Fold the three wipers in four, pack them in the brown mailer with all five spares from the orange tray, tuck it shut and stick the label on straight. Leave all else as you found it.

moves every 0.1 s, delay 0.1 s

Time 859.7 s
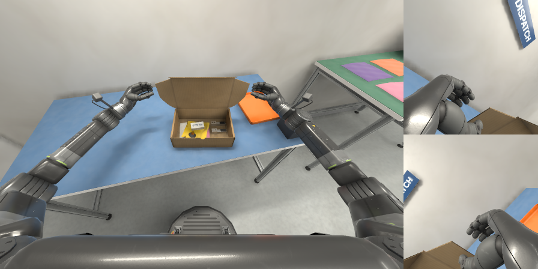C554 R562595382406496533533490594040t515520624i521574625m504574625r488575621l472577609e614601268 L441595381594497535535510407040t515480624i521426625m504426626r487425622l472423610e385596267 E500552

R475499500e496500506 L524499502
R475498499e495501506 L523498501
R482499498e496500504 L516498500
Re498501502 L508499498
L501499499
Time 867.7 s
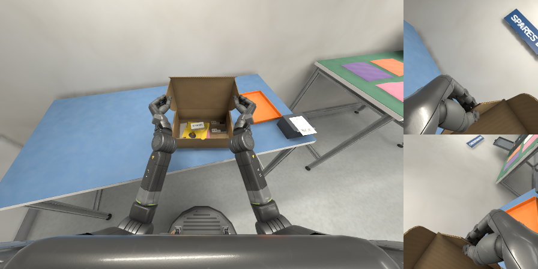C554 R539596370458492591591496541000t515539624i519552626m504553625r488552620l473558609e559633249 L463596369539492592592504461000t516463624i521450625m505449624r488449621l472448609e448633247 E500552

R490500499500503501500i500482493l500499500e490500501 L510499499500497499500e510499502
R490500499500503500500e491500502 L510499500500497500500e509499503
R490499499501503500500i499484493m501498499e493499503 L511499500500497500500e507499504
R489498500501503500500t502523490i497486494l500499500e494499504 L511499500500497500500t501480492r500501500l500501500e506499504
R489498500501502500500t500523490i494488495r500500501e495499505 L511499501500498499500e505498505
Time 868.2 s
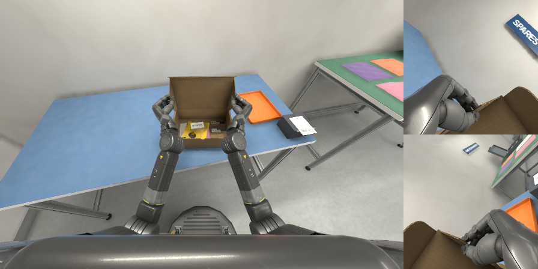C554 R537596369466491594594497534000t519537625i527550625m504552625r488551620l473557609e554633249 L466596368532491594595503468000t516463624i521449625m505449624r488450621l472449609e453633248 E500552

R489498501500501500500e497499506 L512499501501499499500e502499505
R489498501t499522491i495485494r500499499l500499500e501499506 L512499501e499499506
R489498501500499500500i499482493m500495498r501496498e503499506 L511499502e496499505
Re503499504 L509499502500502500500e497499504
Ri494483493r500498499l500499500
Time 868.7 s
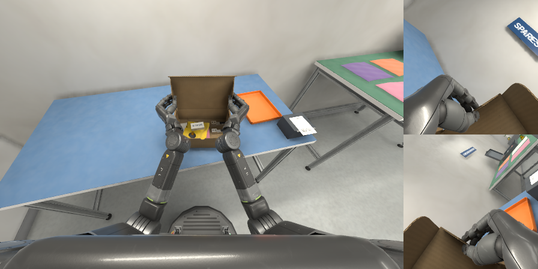C554 R534596370470491595595497530000t517539624i525554627m504555625r488553621l473556609e553633252 L468596369528491596596502472000t516463624i521448626m505447624r488449621l473450609e453632250 E500552

hold
Li498514494m500508497l500501500
Rt503522491i501477491m501493497l500499500 Lt501479492i498515494
R496500501501495499500t506533483i502470486m501489495r501496498l500498499 L503500501501506500500t503468484i498521490m500511495r500503499l500502499
R499501501501492499500t507538479i500468484m501487494r501495498 L500500502501509501500t504463479i498525487m501513494r501504498
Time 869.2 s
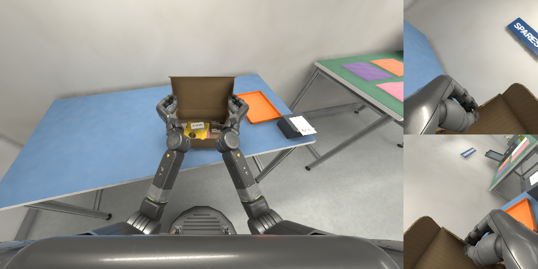C554 R534596370470491595595497530001t514539624i518555627m504556626r487553621l473555609e553632252 L468596369527491596596502473000t515463624i520448626m504447624r487449622l473450609e453632250 E500552

R503500501501490499500t505539478i497470485m501488494 L497501502501511501500t505462479
R505499501500489500500t504538478 L495500502500512500500t504463480
R506499502500489499500 L493499502500511500500m500513493
R507499503500489499500t503534481i497473487m500490495 L492499503500511501500t502467483i497522489r500503499
R508499503500490499500t501516494i499487496m500496498r500498499 L492499504501510501500t501484494i498510496m498506497r500501499
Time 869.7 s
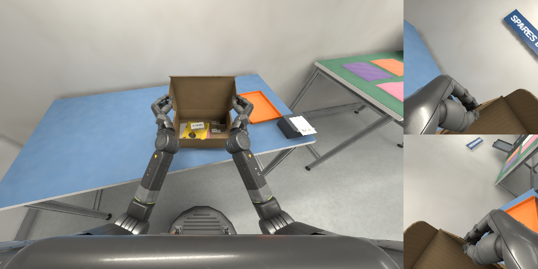C554 R537596370460491591591496540000t517540624i521553626m505554625r488552620l473553608e562633251 L465596369539491592592503461000t516462624i522449626m507448625r488449621l473452608e444633249 E500552

R509498504500490499500t500499500i500501500m500501500r500501500 L491499504501510501500t500501500i500499500m498500500r500499500
R509498505500491499500t500499500m500502500l500501500 L491499505500509501500i501498500m499498500l500499500
R509499505501491499500m500501500 L491499505500509501500t500499500i501500500m500499500r500501500
R507499505500492500500i499500500r500501500l500501500 L492499505500509501500t500499500i501500500m500499500r500499500
R507499505500492500500t500498500i500502500m500502500r500503500l500503500 L493500504500508500500t500501500i500498500m499498501r500497500l500498500
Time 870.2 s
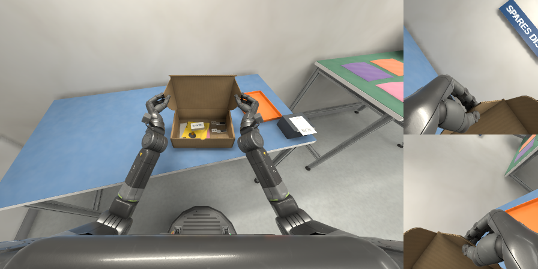C554 R542596372445492583583494555002t517538624i521555627m505555625r488553621l473554608e576630252 L461596371554491584584505447002t516464624i522447626m507447625r488448621l473451608e430631251 E500552

R504499503500494500500t499491500i500513500m500508500r500506500l499507500 L496499503500505500500t500508499i500487500m499491500r500491500l499489500
Rt499485500i499517499m500513500r500511500l499512501 Lt499515499i500481499m499486500r500489500l499479501
Rt499487500i500514498m500513500r500515501l498514501 L500498500500501500500t499513500i499485499m499486500r500486500
Rt499493500i500506499m499507500r500512501l500511501 Lt499506501i499493500m499491501r500489500
Ri500500499r500506501l501507500 Li499499500l501495500
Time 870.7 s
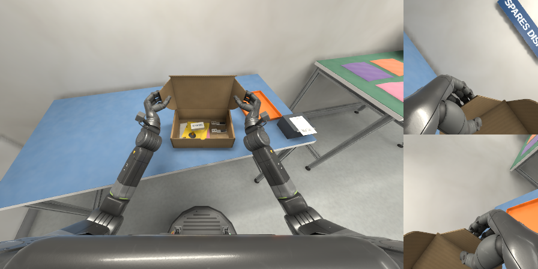C554 R543596373440492579580494560031t515524624i521571625m505569625r488568621l472568609e582628253 L459596372559492581581505442031t515477624i522429625m505432625r488434621l472431609e423629252 E500552

Ri500499500l501503500 Lm499499500
R502499498500499499500t500497500i500502500m500503500r500503500l500504500 L498500498500501501500t500502500i500498500m499497500r500497500l500496500
R507500493500496499500t500491500i500508500m500509500r500508500l500509500 L493500493500504501500t500508500i500492500m499492500r500492500l500491500
R512500488500493499500t500489500i500511500m500512500r500511500 L488500488500507501500t500511500i500489500m500488500r500488500l500489500
R516500484499491499500t500491500l500507500 L484500485500509501500m500491500l500491500
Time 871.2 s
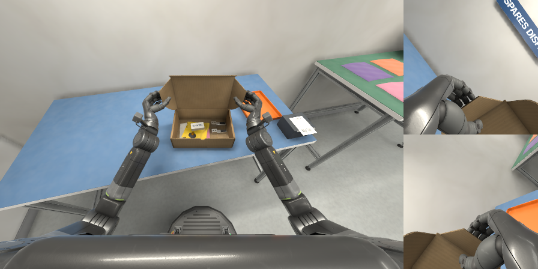C554 R544596372438492578578494562039t515520624i521574625m504574625r488575622l473577610e585627252 L458596371561492579580506440038t515480625i521426625m504426626r488426621l472424610e420628251 E500552

R517499484499490499500l500505500e536486484 L483500484500511501500
R518500485500488499500l500503500 L482500485500512502500
R516499489500487499500 L484499488500513502500
R514500495500486498500 L487500494500514502500
R513500501500485498500 L490500499500515501500
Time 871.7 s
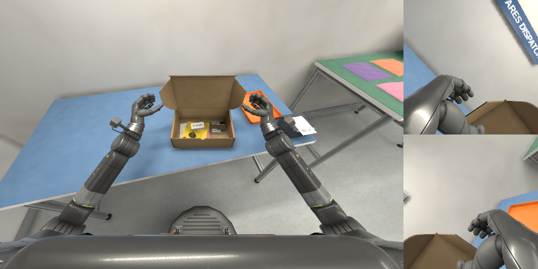C554 R551596364425494566566493575056t515511624i521582625m504583625r488583622l473585609e602620246 L451596363574494567567508426055t515488625i521418625m504418626r488417621l472415610e401620245 E500552

R512499506500484498500 L491499504500516501500
R511498509500483498500 L491498507500516502500
R510498511500483498500 L491498510500517502500
R509498512500483499500 L492498512500517502500
R508497513500483498500 L492497514500517502500e482466528
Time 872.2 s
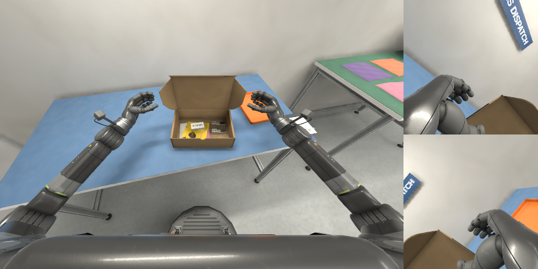C554 R556596366408496540540491591056t515511624i521582625m504583625r488583622l473585609e617605252 L447596365591496542542509410055t515488625i521418625m504418626r488417621l472415610e386607250 E500552

R507497514500483498500 L492497515500517502500
R504497514500483498500 L492497515500517502500
R501497513500482498500 L495498515500518502500
R499497514500482498500 L498497515500518502500
R497496515500482498500 L501496516500519502500
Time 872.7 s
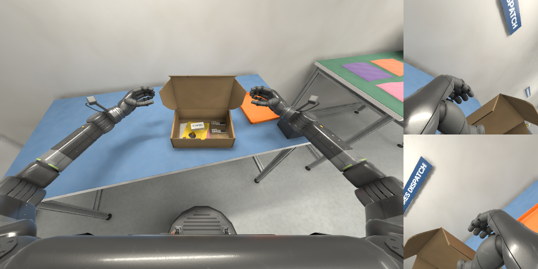C554 R558595371401498514514490598056t515511624i521582625m504583625r488583622l473585609e620594266 L444595370599498516516510402055t515488625i521418625m504418626r488417621l472415610e381593264 E500552

R494497516500482498500 L504496516500518502500
R493496516500482498500 L507496516500517502500
R492496515500484498500 L509496515500516502500
R491495514500486498500 L510496514500514502500
R490496513500489498500 L511496513500511502500
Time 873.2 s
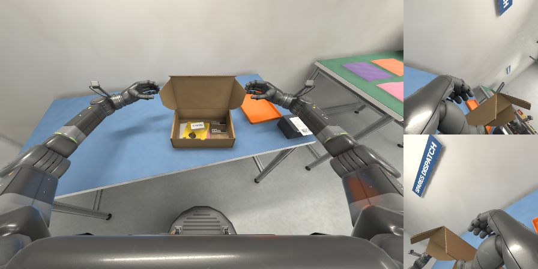C554 R555594379402502482482490598056t515511624i521582625m504583625r488583622l473585609e609588285 L447594378599501483483510402055t515488625i521418625m504418626r488417621l472415610e392587283 E500552

R488496512500491499500 L513496511500509501500
R485496510500493499500 L516496510500507501500
R483496509500494499500 L518497509500506501500
R483497507500496499500 L517497508500504501500
R485498506501497500500 L515497506500503500500
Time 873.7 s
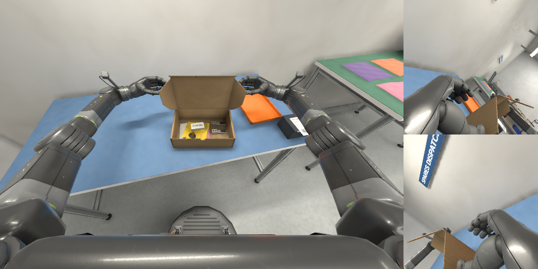C554 R549593384405503468468491594056t515511624i521582625m504583625r488583622l473585609e593582300 L454593383595503470470509405055t515488625i521418625m504418626r488417621l472415610e407582298 E500552

R491498502 L509498502
hold
hold
hold
hold
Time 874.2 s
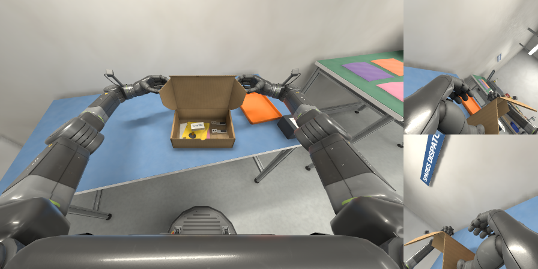C554 R546593385406503466466490594056t515511624i521582625m504583625r488583622l473585609e585579305 L457593384595503468468509406055t515488625i521418625m504418626r488417621l472415610e413580302 E500552

hold
hold
R499498497
hold
hold
hold
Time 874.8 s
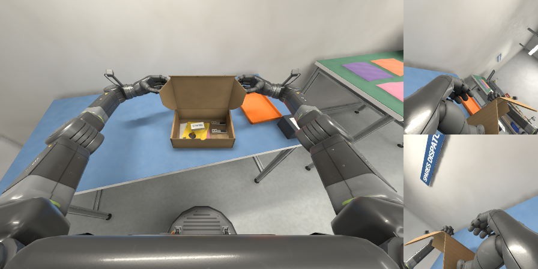C554 R545593385406503467466490594056t515511624i521582625m504583625r488583622l473585609e586579304 L457593384595503468468509406055t515488625i521418625m504418626r488417621l472415610e413580302 E500552

R497499495 L502499495
R495500491499500499500 L505499492
R492500487 L508499489500500501500
R491499487 L510499487
R488499489 L512499488
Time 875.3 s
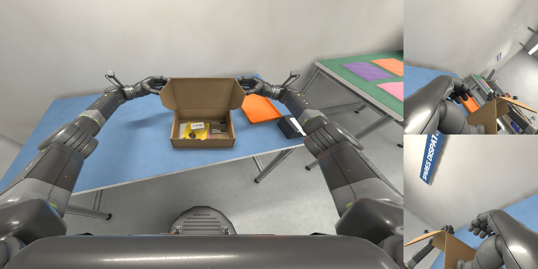C554 R543593382406504466466492594056t515511624i521582625m504583625r488583622l473585609e592582300 L459593382595503468468509406055t515488625i521418625m504418626r488417621l472415610e408582298 E500552

R486499491 L513499490t500501500
R485499493 L514499493
R485499494500499500500 L515499493500501500500
R486499495 L514499495
R488499496500499500500t501501501 L512499497500501500500
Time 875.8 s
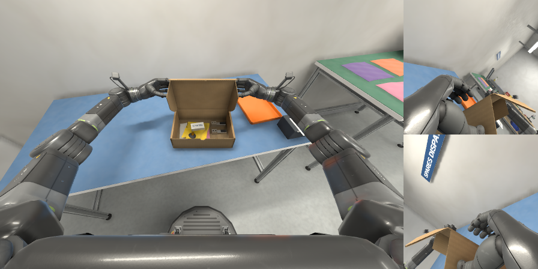C554 R537593379406504466465492593057t514511624i521582625m504583625r488583622l473585609e597586296 L465593378595504468467509406056t514489625i521418625m504418626r488417621l472415610e404585295 E500552

R493499497t502501501 L508499498t501500499
R496499498
Rt502501500 Lt501498500
hold
hold
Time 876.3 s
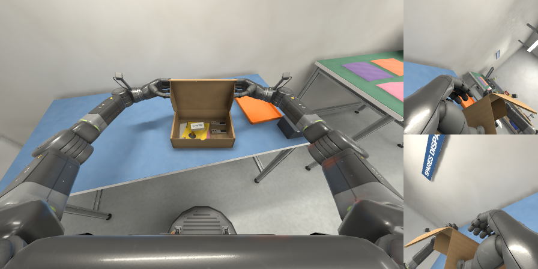C554 R535593378406504465465492593056t515511625i521582625m504583625r488583622l473585609e596586296 L468593378594504467467509406057t514490624i521418625m504418626r488417621l472415610e404585295 E500552

R499499497501500500500 L500499498501500500500t502498500
R499499495503500500500 L501500495503500500500t502498500
R499500494505499500500 L501500493505500500500
R499500493506499501500 L501500492506500500500t501498500
R499500493505499501500 L501500493506501500500
R499501492505500500500 L501501493505501500500
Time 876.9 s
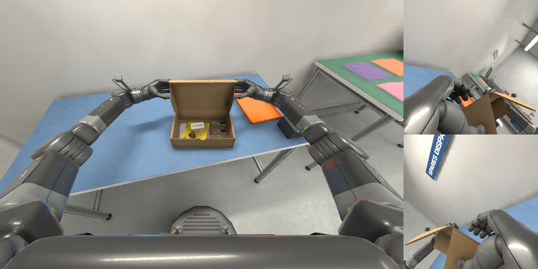C554 R535594377407505464464486592056t516512625i521582625m504583625r488583622l473585609e597587296 L468594376594506467466514407056t516488624i521418625m504418626r488417621l472415610e403586294 E500552

R499501493505500500500 L501501493505500500500
R499501493506500500500 L501501493505500500500
R499501493506499500500t500500499 L501501493505500500500t499499501
R499501493505499500500 L502501493505501500500
R499501493505499500500t499499500 L501502493505501500500
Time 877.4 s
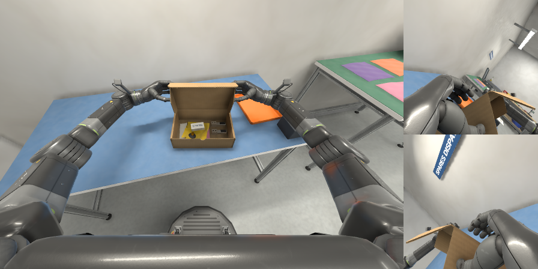C554 R534595374407509464463478590055t516512624i521582625m504583625r488583622l473585609e598589294 L468595373594509466465522409055t516488624i521418625m504418626r488417621l472415610e403588292 E500552

R499501493505500500500 L502502493506501500500t499500500
R500502493505500500500t498499500 L502502493506500500500t498501500
R500502493505500500500 L501501493505500500500
R499501493506499500500 L501501493505500500500
R499501493506499500500 L501501493505501500500t499501499
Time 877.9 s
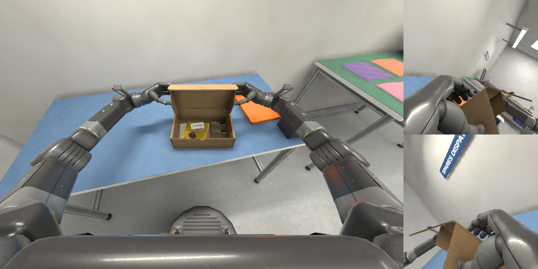C554 R534596372407511464462471588057t516511624i521582625m504583625r488583622l473585609e599591292 L468596371593512466464529411055t515488625i521418625m504418626r488417621l472415610e402590291 E500552

R499502493505499500500t499501500 L501502493505501500500
R499502493505500500500t499501501 L501502493505501500500
R499502493505500500500 L500502493505500500500
R499502493505500500500 L500502493505500500500
R499502493505499500500i500499500 L500502493505500501500
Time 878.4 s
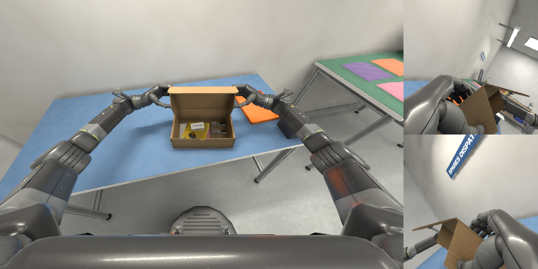C554 R534598368408515464461463584057t515511625i521583625m504583625r488583622l473585609e599592291 L468598368593515466463537415056t515489624i521418625m504418626r488417621l472415610e401591289 E500552

R499502493505499500500 L501502493506501501500
R499502494505499499500 L501502494506501500500t500500501
R499502494505499499500 L501503494505501500500
R499502494506500500500i500498501 L501503494505500500500
R499503493506500500500 L501502493505500500500
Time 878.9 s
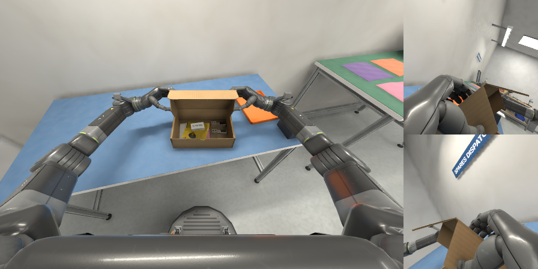C554 R534599366409519464459456580057t515511625i521583625m504583625r488583622l473585609e600594290 L468599365592519467462544419057t515489625i521417625m504418626r488417621l472415610e401593288 E500552

R499503493505500500500t500501499 L501502493505500500500
R499503493505499500500t500503500i500498500m500499500r500496500l500496500 L501503494505501500500
R499503494505499500500t501507499i500496499m500498499r500495500l500494500 L501503494505501500500t501499500i499501500
R499503494505499500500m500498500 L501503494505501500500
R499503494505499499500t501507500m500497500r500497500 L500502494506500501500
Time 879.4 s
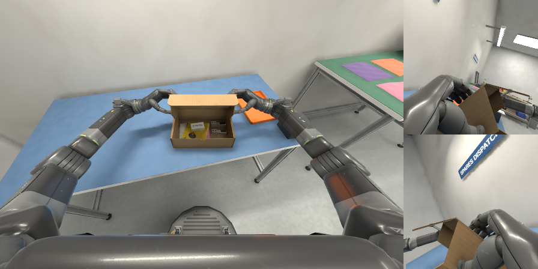C554 R534601363409522465459449576056t515512624i521582626m504582625r488580622l473581609e600595288 L469601363592522468461551423057t515489625i521418625m504418626r488417621l472415610e401594287 E500552

R499503494505499499500t500506500i500495500m500497500r500499500l500498500 L501503494506500501500t500499499
R499503494505500499500t500503500i500496500l500498500 L501503494505500501500i501500500
R499504494505500500500t500501500i500497500 L501503494505501500500
R500504494505499500500r500499500 L500503495505501500500
R499504494505499500500t499500500i500498500m500499500 L501503495505501500500
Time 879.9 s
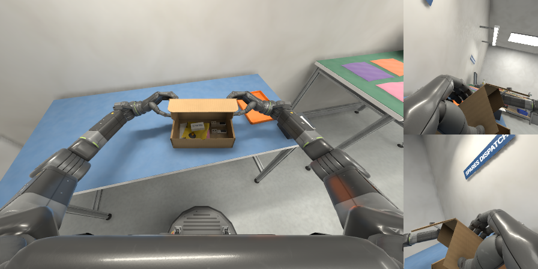C554 R534603361409526467458443571051t515515624i521581625m504580625r488578622l473578609e600597287 L469603360591526469459557429057t515490624i521417625m504418626r488417621l472415610e400596285 E500552

R499504494505499499500 L501503495505500500500
R499504494505500499500 L501503495505500501500
R499504494505500499500t500499500i500499500 L500503495505500501500t501497501
R499505494505499500500 L500504495505501500500
R499505495505499500500 L500504495505501500500
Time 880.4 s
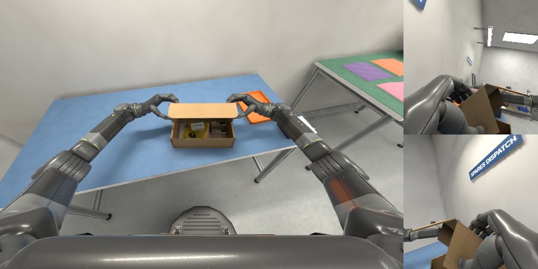C554 R534606359410529468457438565052t515514624i521581625m504581625r488578622l473577609e600598286 L469606359591530471458563434058t515490624i521417625m504418626r488417621l472415610e400597284 E500552

R499504495505499500500 L501504495505501500500t500496500
R499504495506500499500 L501503495505500501500
R499505495506500499500 L501503495505500501500
R499505495505499499500 L501503495506500500500
R498505495505499499500 L501504495506501500500
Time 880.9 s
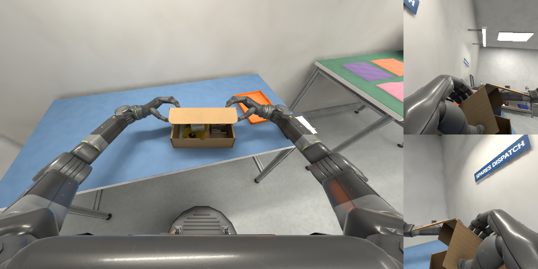C554 R534608358410533471456432559053t515513624i521581625m504580625r488578622l473577609e600599285 L469608357590533472457568440056t515489625i521417625m504418626r488417621l472415610e401598284 E500552

R498505495505499499500 L501505496505501500500
R498505495505500500500 L500504496505500501500
R499505495505500500500 L500504496505500501500
R498505495505500499500 L500504496505500501500
R498505496505499499500 L501504496505501500500
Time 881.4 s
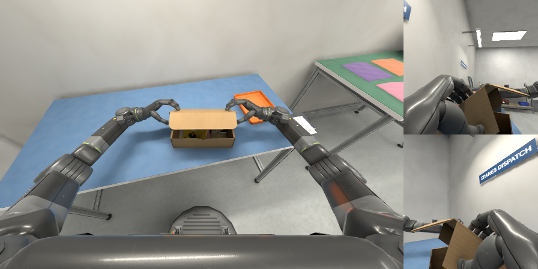C554 R534611356411536473455428552053t515513624i521581625m504580625r488578622l473577609e600600284 L469611355590536475456572447056t515489625i521417625m504418626r488417621l472415610e401599283 E500552

R498504496504499499500 L501503497504500500500
L501501498
R499501498 L500500499501500500500
L500499499
hold
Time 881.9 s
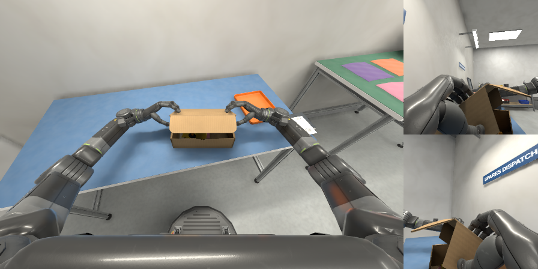C554 R534612355411538474454425548053t515512624i521581625m504580625r488578622l473577609e599601284 L469613354589538477455575451056t515489625i521417625m504418626r488417621l472415610e401600282 E500552

hold
R499499500500497498500 L500498499500502503500
R499499500500494494500 L499498499499504506500t500498499
R499498501500492492500 L498497500499505508500
R500498500499492490500 L498498500499505509500
R500498500499493490500 L498497500500506509500
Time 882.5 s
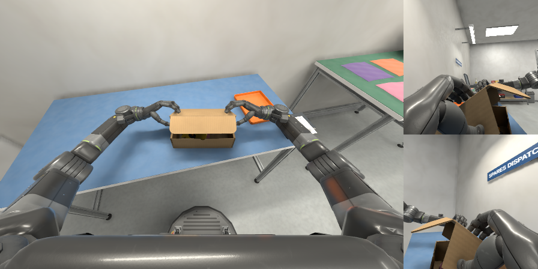C554 R534612355416543469447428545054t515511624i521581625m504580625r488578622l473577609e598598288 L469613354586544472448571453056t515489624i521417625m504417626r488417621l472415610e401597285 E500552

R501498499500494490500 L498498499500506509500
R501499499500496493500e503485508 L499498499500504507500t500501501
Rt500499500i500501500m500502500r500506500l500506500e507483507
Re508482506
Ri500501500m500502500l500506500e507482505 Lt500501500
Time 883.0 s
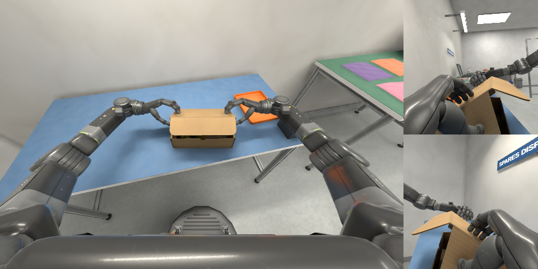C554 R535612355425553461434436540054t515513624i521581625m504581625r488579622l473579609e599590292 L468612354577554466437564457055t515488624i521417625m504417626r488417621l472415610e401592288 E500552

Rr500501500e505482506
Re504482506
Ri499500500r500499500e503482506
Rm500499500e502482507
Re500482507
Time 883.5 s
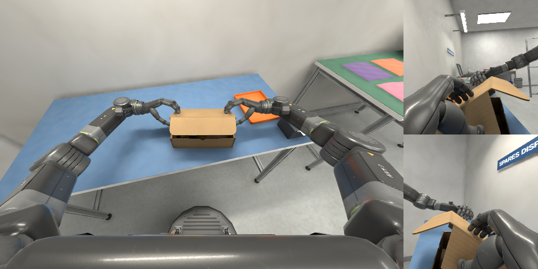C554 R535612355425553461434436540056t515512624i521583625m504583625r488583622l473585609e602582295 L468612354577554466437564457056t515489624i521417625m504417626r488417621l472415610e401592288 E500552

Re499483507
Re498483507
Re497483507
Re495483508
Ri501499500e494483508
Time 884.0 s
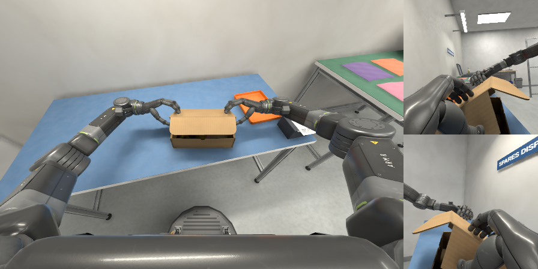C554 R535612355425553461434436540056t515512624i520583625m504583625r488583622l473585609e602573298 L468612354577553466437564457056t515489624i521417625m504417626r488417621l472415610e401592288 E500552

Re493484508
Re492484508
R500498499500500499500t500497500i500502500m500502500r500503500l500503500e493485507 L499499499500501501500
R502498499500500496500i500503500m500503500e498487503 L499498499500503504500
R503494498500502493500e508485498 L499498499500505508500
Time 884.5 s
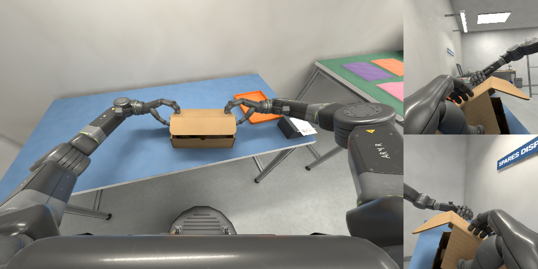C554 R535612355425554462434436540057t515511624i521583625m504583625r488583622l473586610e599565302 L468612354577554466436564457057t515489624i521417625m504417626r488417621l472415610e401592288 E500552

R505485497501506492500e522479488 L500498499501506509500
R507475495502510492500e532471480 L500499498503506509500
R507468494502514492500 L500499498503505509500i499501500m500502499
R505469493502516492500 L500500498503504507500
R501473493502517493500e527468472 L499499498502503505500i499502500m500503500
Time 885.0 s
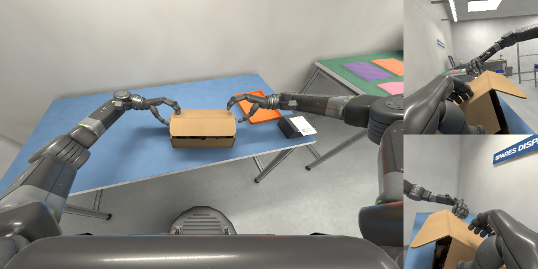C554 R537605354428563471432444547062t515509624i521586625m504586625r488586622l473588609e610553295 L467612354566564461425555464057t515489624i521417625m504416625r488417621l472415610e402587292 E500552

R497480493502516493500e521474476 L500500498502503504500i500502500
R491484493502515492500e516480478 L500500499501502503500
R486486492502515492500e513485481 L500500499501501502500m501504500
R482487491502515492500 L499500499501501502500
R479488490502515492500
